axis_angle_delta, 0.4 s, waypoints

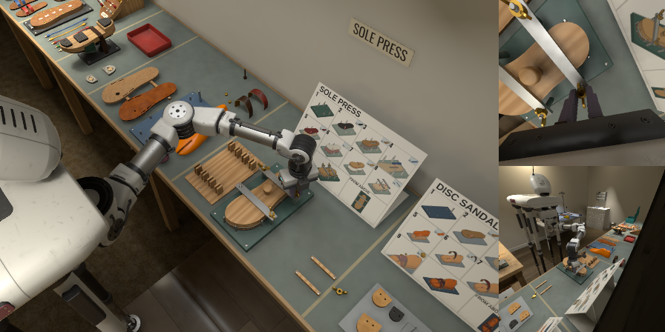R 771 -204 939, 1 1 -100, 92 -38 0, 17. Base. Camera 193 -640 2043, 39 45 -80, 74 -67 -1

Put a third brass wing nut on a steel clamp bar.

position: 0.3 0.3 -0.2; rotation: -0.26 0.53 0.81 1.0; gripper: 0.0
base: 0.0 0.0 0.0
